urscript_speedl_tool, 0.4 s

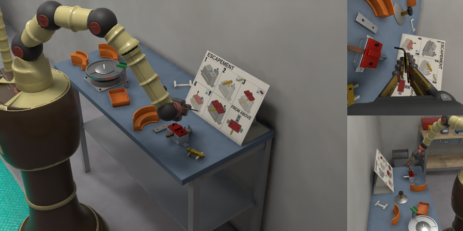R 34 1218 1776, 26 52 81, 24 -85 46, 4. Base. Camera 1380, -1 58 82, 100 1 0

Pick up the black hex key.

speedl(in_tool([-0.086, -0.129, -0.080, -0.24, -0.66, -0.03]), a=5)
rq_move(255)
set_base([0.000, 0.000, 0.000])
